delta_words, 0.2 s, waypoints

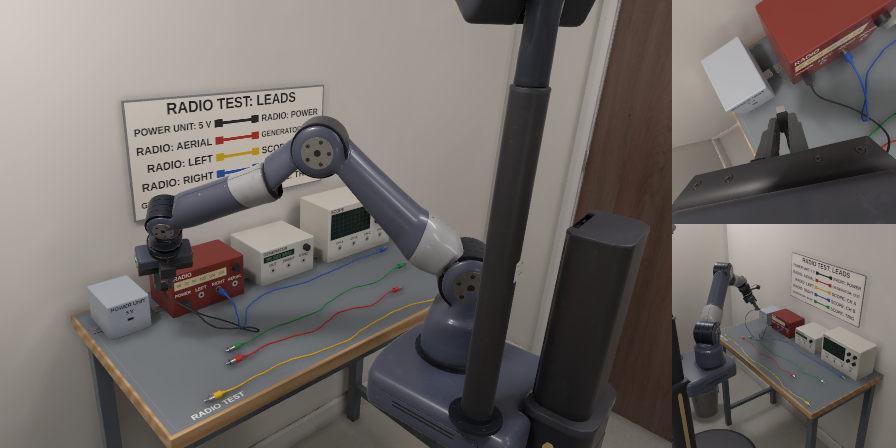R -362 589 1072, -21 88 42, 89 0 46, 15. Base. Camera 744, 1 37 93, 100 -4 0

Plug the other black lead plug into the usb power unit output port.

R left 35 down 35 near 14 ccw 6 close 8 B500500500
